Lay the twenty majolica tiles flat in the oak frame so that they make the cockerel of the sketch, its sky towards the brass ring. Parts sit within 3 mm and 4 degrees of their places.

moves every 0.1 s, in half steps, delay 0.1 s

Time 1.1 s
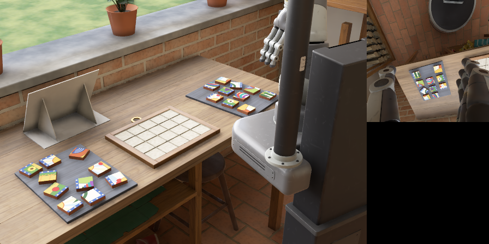C530 R597656650500600500412500453152t500408676i530590678m500590678r470590678e583541564

hold
Ri500503499r500503499
Ri500513494r500513494
Ri500520490r500520490
Ri500528483r500528483
Ri500522485r500522485
Ri500512491r500512491
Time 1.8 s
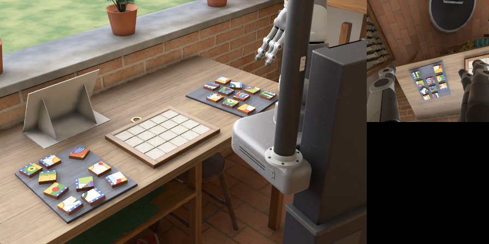C530 R597656650500600500412500453152t500407676i530615665m500590678r470615665e583541564

Ri500506495r500506495
Ri500503497r500503497
hold
Ri500502498r500502498 B504500506
Ri500504496r500504496 B516500520
B529501538
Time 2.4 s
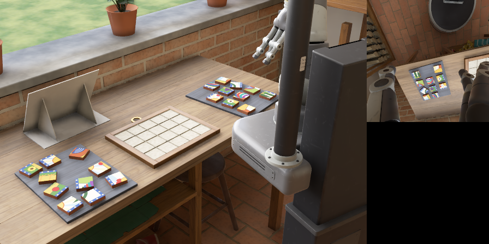C530 R595656651500600500413500452152t500407676i530622660m500590678r470622660e581541566

R492502506i500504496r500504496 B540502551
Ri500504496r500504496 B545502557
R498500499 B543502555
B536502547
B525501532
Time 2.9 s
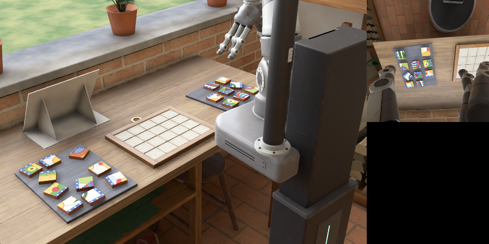C530 R559657667500600500422500437152t500407676i530622659m500590678r470622659e562541580

hold
R507498498
hold
hold
hold
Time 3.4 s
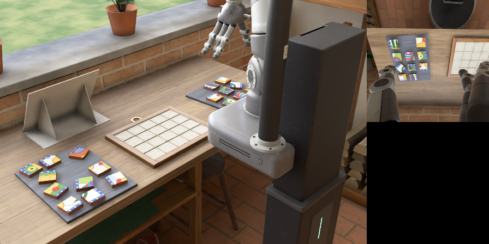C530 R548656671500600500426500433152t500407676i530622659m500590678r470622659e555541584

hold
hold
R494500500500504500500
R479500499500510500500
R453498496501526503500
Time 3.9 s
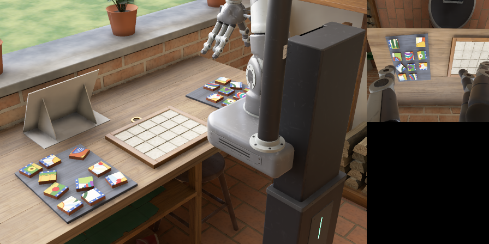C530 R547656671500600500425500434152t500407676i530622659m500590678r470622659e555541584

R426496494501544503500
R401494493501558504500
R384494494501568504500
R378494492500572506500
R376496491500572506500
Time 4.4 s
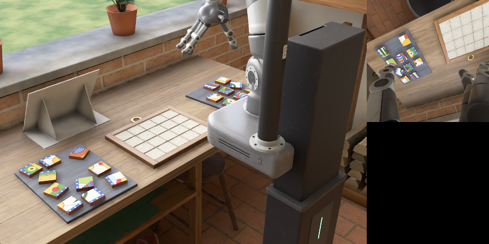C530 R521655669497600502402498480152t500407676i530622659m500590678r470622659e546542583

R376496491500572506500
R376496491499572508500
R374496491499574510500
R374496491499576510500
R372496492497576509500
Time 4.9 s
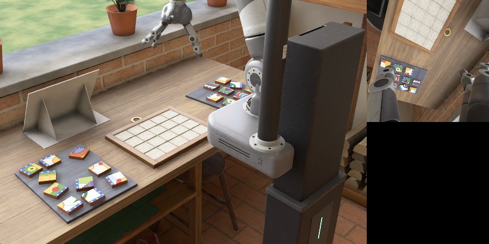C530 R490654668493600504410492543152t500407676i530622660m500590678r470622659e535545584

R369496493497574509500
R369496493497574509500
R370498491496576511500
R370498491495576513500
R372498492494574513500
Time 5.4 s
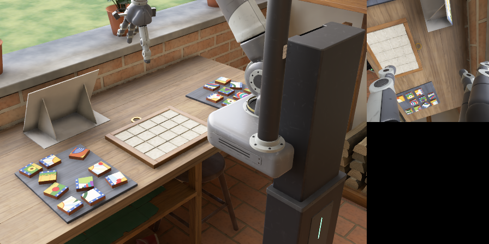C530 R450653665489599507470490595152t500407676i530622660m500590678r470622659e512557586

R374498493494574513500
R379500495494570511500
R393500493494562511500
R409500494494552511500
R431500497497540509500
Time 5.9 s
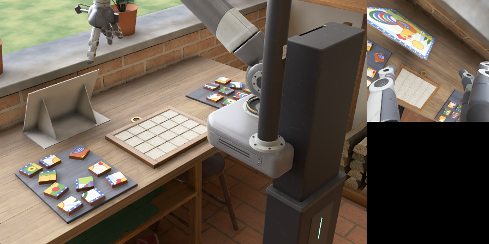C530 R417653663485598509536497593152t500407676i530622660m500590678r470622659e494574587

R454500499498528506500
R473498499499516504500
R487498500499506504500
R496500501
hold
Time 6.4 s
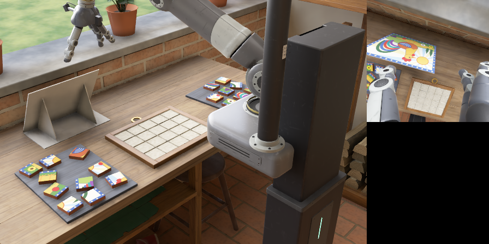C530 R407653663483598510553501585152t500407676i530622660m500590678r470622659e490580588

hold
hold
hold
hold
R502500494502498501500t500506500i500503497m500494500r500503497
R508500484503492499500t500512500m500488500
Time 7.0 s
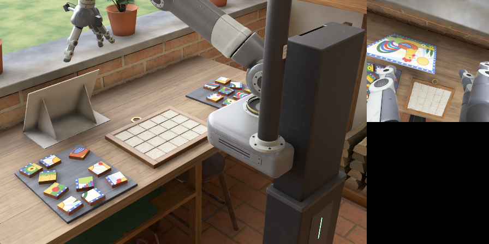C530 R407653663483598510553501585152t500407676i530622660m500590678r470622659e490580588

R514500458504476495500t500511500m500489500
R523502432504460493500t500510499m500490499
R531508405507444492500t500508499m500489499e528434436
R538514390508434490500t500507500m500489500e535432434
R540522385508430488500t500506500m500488500
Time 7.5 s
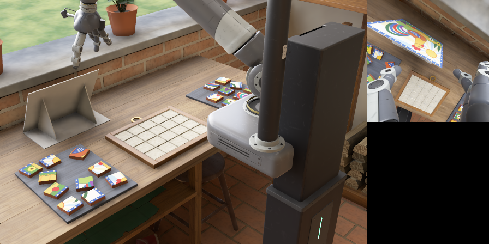C530 R412654648484598509525495597127t500423676i530621660m500573678r470621660e495568577

R539528386506430487500t500507500m500487500
R538536388505430487500t500507500m500488500
R538542390504430489500t500508499m500488500
R537548392504430489500t500508499m500489500
R537552392504430489500t500509500m500495500
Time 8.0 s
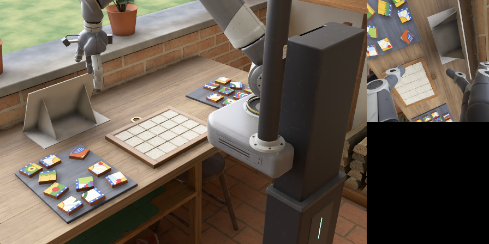C530 R423663617488599506457489590100t500432676i530621660m500555678r470621660e507553564

R536558396503430491500t500509500m500496500
R533562397503428492500t500510500
R534566400501428492500t500510500
R534570402501430492500t500499500m500496500
R532572405501430492500t500508500i500501499m500484498r500501499
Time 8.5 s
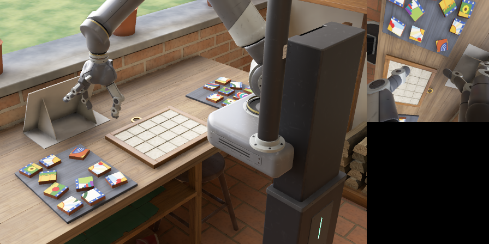C530 R433682585494600504406493534079t500446676i530621660m500548678r470621660e510550559

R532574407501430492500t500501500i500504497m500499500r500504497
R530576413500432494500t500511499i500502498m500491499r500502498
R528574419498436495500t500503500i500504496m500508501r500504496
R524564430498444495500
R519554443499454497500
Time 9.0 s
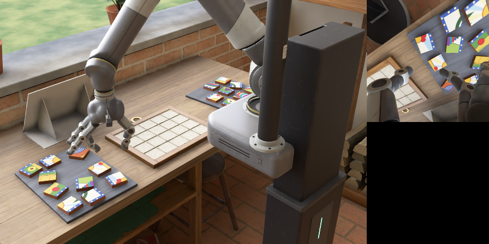C530 R441702560499600501405499469067t500452676i530623658m500542678r470623658e502556557

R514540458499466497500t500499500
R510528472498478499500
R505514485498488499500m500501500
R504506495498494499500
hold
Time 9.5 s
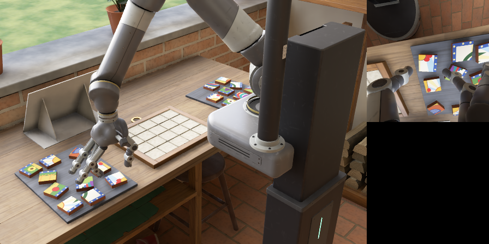C530 R444711552500600500415500447073t500451676i530624657m500547678r470625657e498559556

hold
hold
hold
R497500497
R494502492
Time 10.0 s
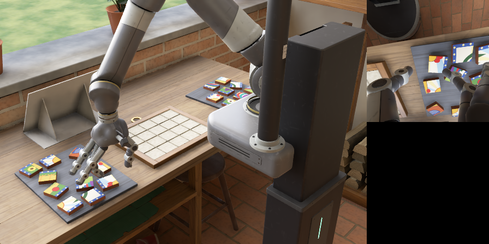C530 R444711552500600500416500446073t500451676i530624657m500547678r470625657e498559556

R493504489
R491504489
R492502493
R495500496
hold
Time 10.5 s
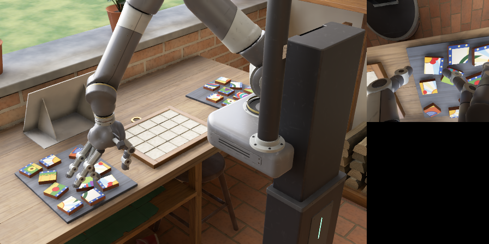C530 R442712549500600500416500446073t500451676i530625657m500547678r470625657e496560555

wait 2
R500502500
R500506500
R500510500
R500510500
R502508501
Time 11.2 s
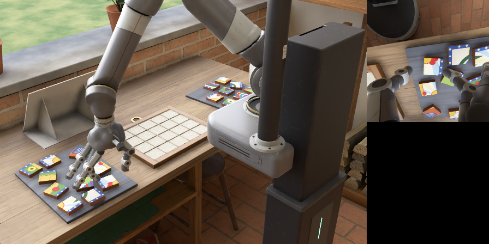C530 R442713549500600500416500446073t500451676i530625657m500547678r470625657e496561555

R502508501
R500510500
R500510500
R500508500
R500508500
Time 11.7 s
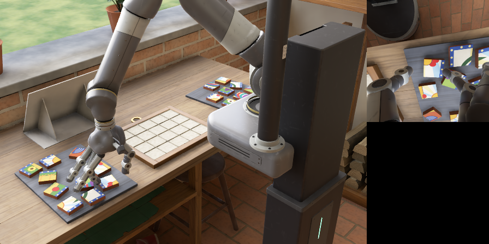C530 R442716549500600500416500446073t500451676i530625657m500547678r470625657e494563555

R500508500
R500508500
R500508500
R502512501
R500498500
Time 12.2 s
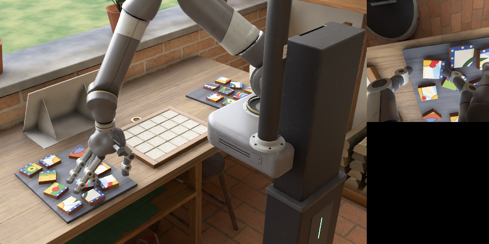C530 R442718549499600500416499446072t500451676i530625657m500546678r470625657e493564555

R502496501m500502501
hold
hold
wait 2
R501502503t500501500m500499500
R503504503t500504500i500497503m500494500r500497503
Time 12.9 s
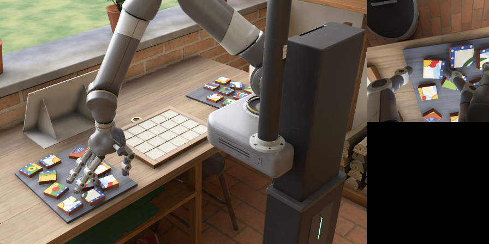C530 R442717549500600500416500446074t500451676i530625657m500548678r470625657e493564555

R503504503503500499500t500506499i500493506m500491499r500493506
Ri500493506r500493506
Rt500505499i500492506m500490499r500492506
Rt500503500i500492506m500493500r500492506
Ri500492505r500492505
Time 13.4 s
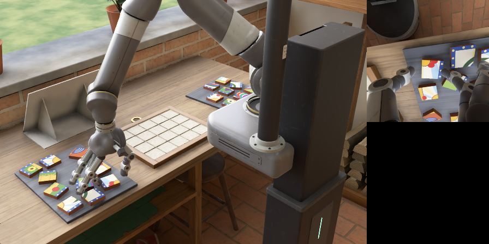C530 R442717549500600501416500446063t500457675i530616664m500543677r470616664e493564554

Rt500504500i500493504m500492499r500493504
Ri500496503m500493499r500496503
Rt500504500m500492499
Rt500504500i500499501m500494500r500499501
Rt500504500m500494500
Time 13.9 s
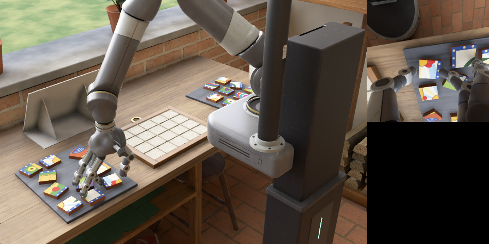C530 R442718549500600501416500446053t500461675i530609669m500537677r470609669e493564554

Rt500504500m500494500
Rt500504500m500494500
Rt500504500m500494500
Rt500504500m500494500
Rm500494499
Rm500494499
hold
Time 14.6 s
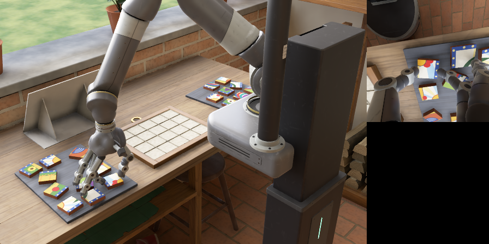C530 R442717549500600501416501446043t500466675i530608670m500533677r470608670e493564554

hold
R500490500m500494499
R501476503
R502464507500504500500t500504499m500493499
R503458516500508500500t500506499i500498501m500494499r500498501
R510464539500516500500t500502501i500517487m500500502r500517487
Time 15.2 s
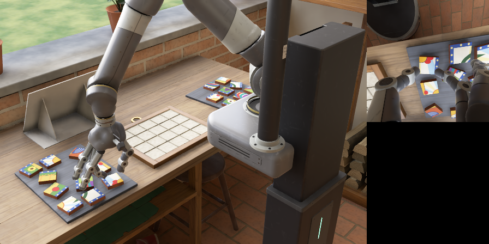C530 R442712550500600501415500448034t500469675i530608670m500526676r470608670e496561555

R510482537500514500500t500502501m500499502
R505496516498506499500t500503501m500498501
Rm500495500
Rt500504500m500495500
R500500500t500505500m500496500
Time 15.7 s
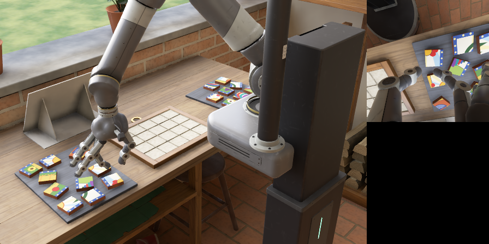C530 R444708556500600500411500455024t500474676i530624657m500521678r470624657e500558558

Rm500495500
Rt500504500m500495500
Rt500504500m500495500
Rt500504500m500495500
Rt500504500m500495500
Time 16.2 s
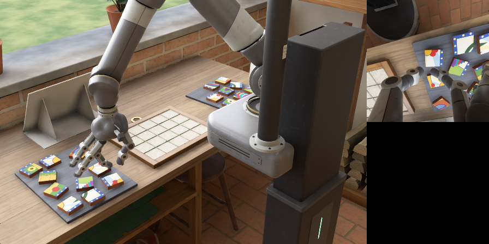C530 R444708556500600500411500455011t500480676i530624657m500515678r470624657e500558557

Rt500504500m500495500
Rt500504500m500495500
Rt500504500m500495500
Rt500501500m500499500
R499496496500498500500t500491500m500513500
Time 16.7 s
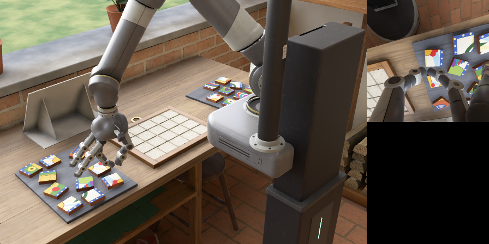C530 R444708556500600500411500455000t500485676i530624657m500508678r470624657e500558557

R498494487500496500500t500482500m500522500
R495498477500492500500t500476500m500528500
R493508472500490500500t500478500m500523500
R494514475500492500500t500486500
R496516482499494502500
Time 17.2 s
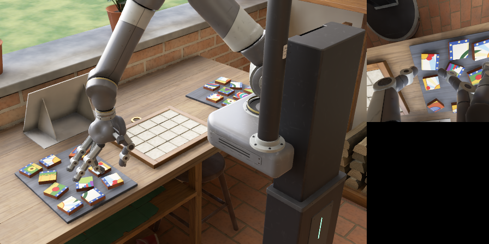C530 R442709550500600500414501449056t500459676i530624657m500539678r470624657e498559555

R499512491t500497500
hold
hold
hold
hold
R500512500
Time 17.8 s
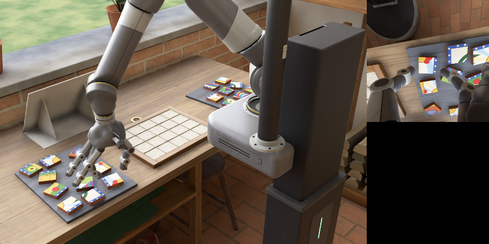C530 R442711549500600500415500447061t500457676i530624657m500541678r470624657e497560555

R499524502500498500500
R499528502
R500524500t500504500m500496500
R501516498t500505500m500495500
R500508500500500500500t500505500m500495500
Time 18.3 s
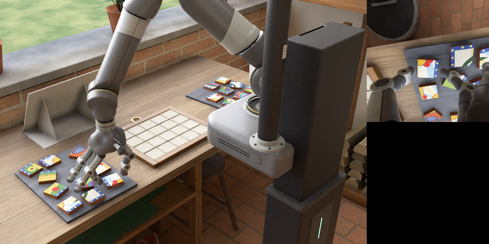C530 R442717549500600500415500447057t500459676i530624657m500539678r470624657e493563555

Rt500505500m500495500
Rt500505500m500495500
R500500500t500505500m500495500
Rt500505500m500495500
Rt500501499m500497499
Rt500504499i500497503m500493498r500497503
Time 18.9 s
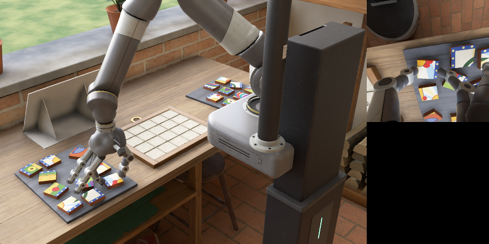C530 R442717549500600500415500447046t500464676i530624657m500533678r470624657e493564555

Rt500505499i500494505m500492498r500494505
Ri500493506r500493506
Rt500505499i500492506m500493499r500492506
Rt500505499i500492506r500492506
Rt500505499i500492506m500492499r500492506
R500500500t500506499i500492505m500491498r500492505
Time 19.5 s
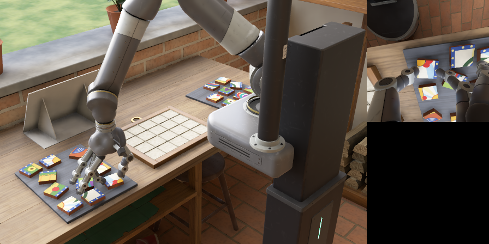C530 R442717549500600500415500447040t500467675i530615665m500530677r470615665e493564555

Rt500507499i500492505m500490498r500492505
Rt500507499i500492505m500490498r500492505
Ri500492505r500492505
Ri500492504r500492504
hold
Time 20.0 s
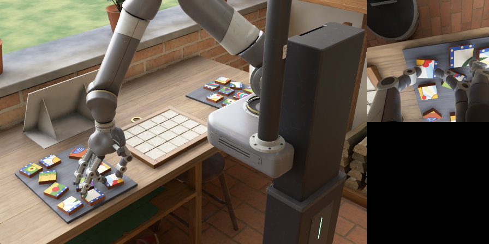C530 R442717549500600500415500447031t500472675i530602673m500526677r470602673e493563555

Rt500501499i500501499m500494498r500501499
Rt500494500i500514492m500503499r500514492
Rt500486501i500522486m500512501r500522486
Rt500484501i500521485m500515501r500521485
Rt500484501i500514489r500514489
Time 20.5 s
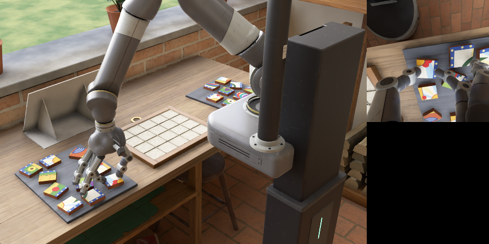C530 R442717549500600500415500447037t500470674i530610668m500529677r470610668e493563555

Rt500491501
Rt500497500
hold
Rt500501500
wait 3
R501506503
R501510504
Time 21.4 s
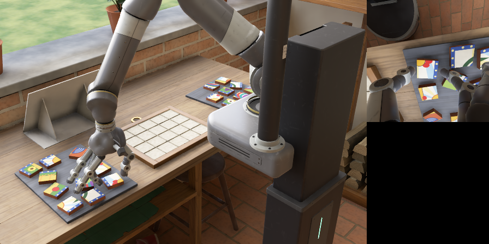C530 R442717549500600500415500447062t500456676i530624657m500541678r470624657e493564555

R501510503
R500510500
R500508500
R500500500
hold
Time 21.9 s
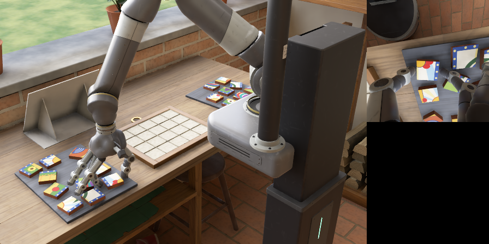C530 R442719549500600500415500447061t500456676i530624657m500541678r470624657e492565555

hold
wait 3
R502500501t500502500m500498501
R501500503501502498500t500505500m500495500
Rm500495500
Rt500505500m500495500
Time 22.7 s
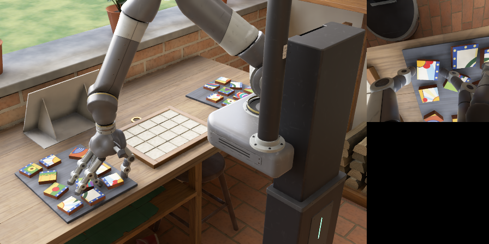C530 R442719550500600500415500447058t500459676i530624657m500540678r470624657e492565555

R502502501t500505500m500495500
Rt500501500m500495500
Rt500499500
Rt500501500m500497500
Rt500505499i500498502m500493498r500498502
Rt500508498i500494505m500488497r500494505
Rt500509498i500492506m500487497r500493506
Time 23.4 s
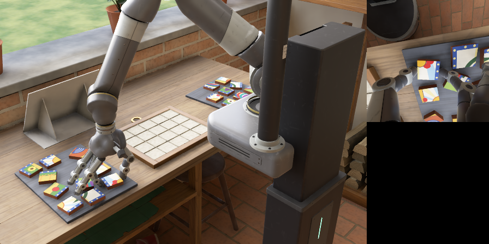C530 R442719550500600500415500447053t500462676i530624657m500538678r470624657e492565555

Ri500492506r500492506
Ri500492506r500492506
Ri500492505r500492506
R500498500i500492505r500492505
R500490500i500492505r500492505
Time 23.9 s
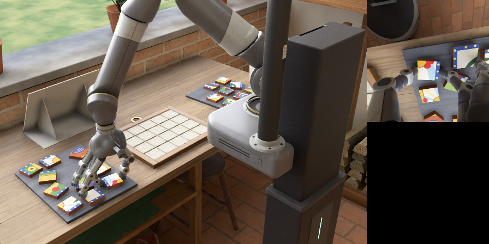C530 R442719550500600500415500447050t500464675i530612666m500537678r470612666e492565555

R501476503i500492505r500492505
R502464507500502500500i500492504r500492505
R505456516500508500500i500492504r500492504
R511464542500518500500i500493504r500493503
R518476570500530500500
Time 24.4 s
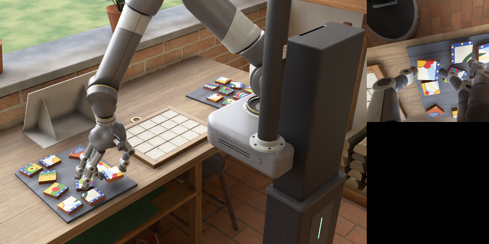C530 R443712551500600500414500450050t500463675i530600673m500537678r470601674e497560556

R524488597500542500500i500496502r500496502
R528496615500548500500
R532500621501552498500
R532500623501552498500
R530498622500552500500
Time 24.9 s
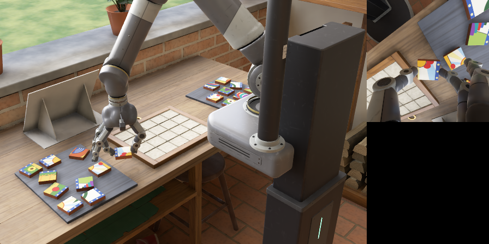C530 R450709578500600500401500488050t500463675i530594676m500537678r470595676e502557566

R532500623500552500500
R531500625502552501500
R530502622502552501500
R530504616500550500500
R529508613500546500500
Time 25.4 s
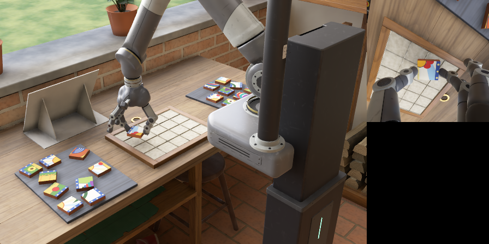C530 R459709616500600500409500542050t500463675i530594676m500537678r470594676e506560583

R525514600502540501500
R521516581502534501500
R516512558502526501500
R510510539502518501500
R505506523502510501500
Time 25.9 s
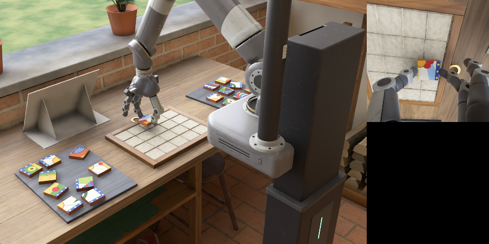C530 R465713637500600500427501568050t500463675i530594676m500537678r470594676e506566592

R501502509
hold
hold
hold
R500500500
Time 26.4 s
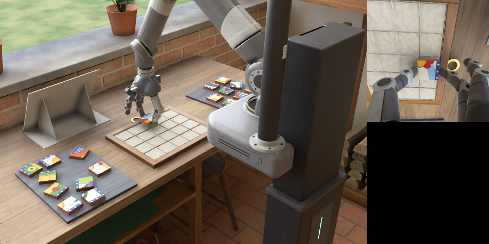C530 R466713640500600500430500572050t500463675i530594676m500537678r470594676e505567593

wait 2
R499508497500502500500
R499516496
R499516497
R500512500t500506499m500491499
R502508501t500502500m500497500
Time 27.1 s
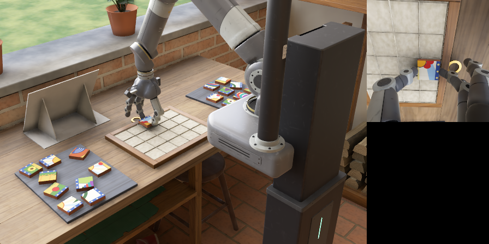C530 R466716640500600500431500572050t500463675i530594676m500537678r470594676e504568594

R500504500t500499500m500501500
R494502506t500498500m500502500
R487502513t500497500m500503500
R490500511m500503500
R494500506
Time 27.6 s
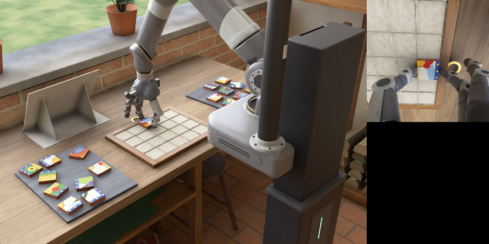C530 R464717641500600500431500572053t500461676i530594676m500537678r470594676e503570595

Rm500503500
Rm500499500
Rt500502499m500499500
hold
R500500500t500503499
R503490499
R503478497t500502499m500501500
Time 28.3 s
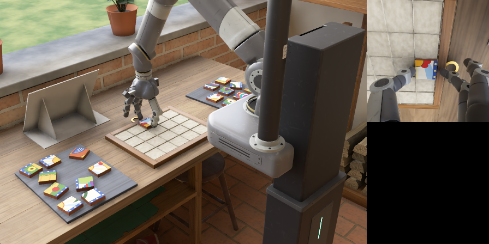C530 R464717642500600501431500572057t500459675i530594676m500540678r470594676e503570595

R501470492t500499500i500502499r500502499
R496468482i500515492r500515492
R485474459498498499500t500497501i500520489m500501500r500517491
R473482436i500517490r500516490
R463492411500498500500i500514490r500516489
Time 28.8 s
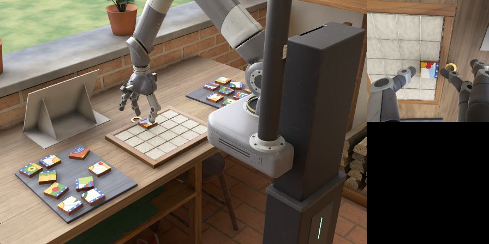C530 R461709633500600500430500572060t500458676i530612667m500541678r470610668e505564588

R456496394500496500500i500512491r500513490
R455500385r500510492
R454500387501496498500i500505496e475494430
R454500387i500502498r500505496e475498430
R455500385498496499500e480498436
